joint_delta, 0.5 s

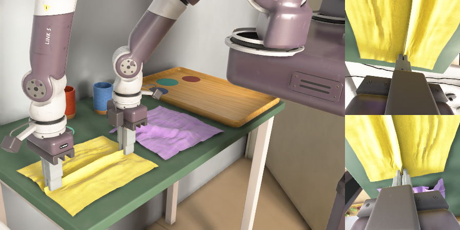R joints -50 80 11 55 0 34 -39, 383 194 17, 0 0 -100, 100 -1 0, 6. L joints 33 60 30 78 -1 12 -123, 386 404 17, 0 0 -100, -100 2 0, 2. Torso joints 830. Base. Camera -194 759 480, 56 -72 -41, -77 -63 6

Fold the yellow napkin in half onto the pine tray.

R504322526634501518495499 L495329498621503553502498 B500500500
